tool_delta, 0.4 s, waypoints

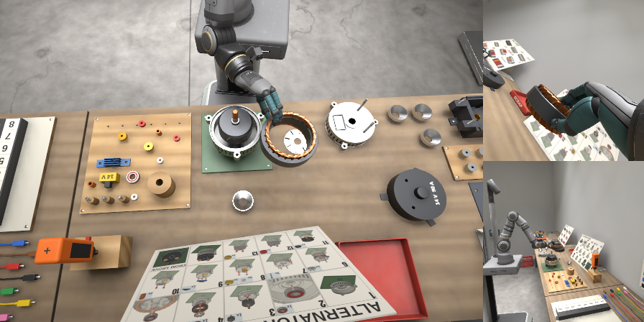R 76 502 289, 38 71 -60, 38 -71 -60, 20, tips 12 22 104, 18 54 105, 4 56 105. Base. Camera 674, 1 94 35, 100 -1 0

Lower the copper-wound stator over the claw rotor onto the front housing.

R436456388498519480485t505523492i499490496m500492496 B500500500
